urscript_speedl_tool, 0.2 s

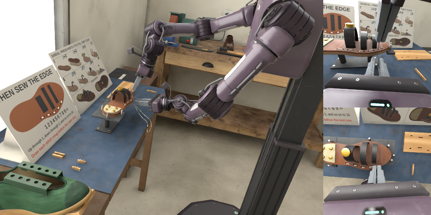R -54 489 1161, -31 95 2, 6 0 100, 1. L -30 555 1150, -91 24 34, 35 0 94, 12. Base. Camera 646, 6 44 89, 99 -14 0

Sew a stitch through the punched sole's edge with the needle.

speedl(in_tool([0.036, 0.002, -0.132, 0.00, 0.00, 0.00]), a=5) # right
rq_move(254) # right
speedl(in_tool([0.022, -0.031, -0.111, -0.40, -0.03, -0.15]), a=5) # left
rq_move(208) # left
set_base([0.000, 0.000, 0.00])
